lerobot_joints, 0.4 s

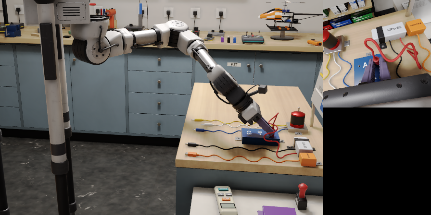R joints -30 95 109 109 -40 -56 -84, 824 -219 49, 68 -21 -70, -30 -95 0, 12. Torso joints 667. Camera 235 -1492 582, 16 94 -32, 99 -17 1
{"j1.pos": -30.4, "j2.pos": 94.7, "j3.pos": 108.8, "j4.pos": 108.9, "j5.pos": -39.7, "j6.pos": -55.8, "j7.pos": -83.6, "grip.pos": 11, "t1.pos": 667.3}

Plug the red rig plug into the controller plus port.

{"j1.pos": -30.4, "j2.pos": 94.6, "j3.pos": 108.9, "j4.pos": 108.9, "j5.pos": -39.5, "j6.pos": -55.8, "j7.pos": -83.7, "grip.pos": 25, "t1.pos": 667.5}
